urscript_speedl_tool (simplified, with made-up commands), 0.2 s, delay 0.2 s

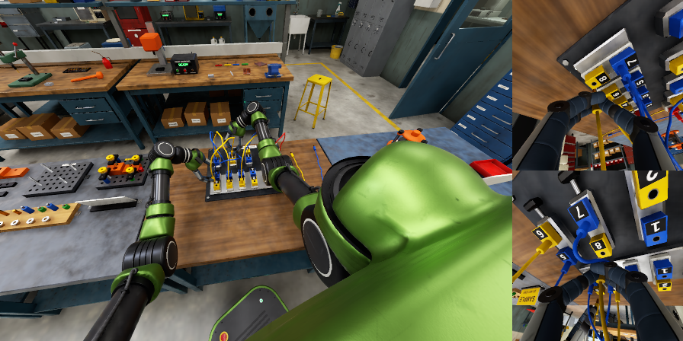R -126 608 679, -27 90 -35, 95 19 -24, 0, tips 0 -6 143, 12 -1 143, -12 15 148. L -205 609 497, 44 90 -6, 49 -18 85, 0, tips 0 10 145, 12 2 142, -12 -12 147. Base. Head -38 48. Camera 732, 0 75 66, 100 0 0

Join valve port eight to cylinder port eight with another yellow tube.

right: speedl(in_tool([0.000, 0.002, 0.003, 0.00, 0.00, 0.00]), a=5)
right: rq_move(255)
right: set_thumb([0.000, 0.000, 0.000])
right: set_index([0.000, 0.000, 0.000])
right: set_middle([0.000, 0.000, 0.000])
left: speedl(in_tool([0.000, -0.001, 0.003, 0.00, 0.00, 0.00]), a=5)
left: rq_move(255)
left: set_thumb([0.000, 0.000, 0.000])
left: set_index([0.000, 0.000, 0.000])
left: set_middle([0.000, 0.000, 0.000])
set_base([0.000, 0.000, 0.00])
set_head([0.00, 0.00])
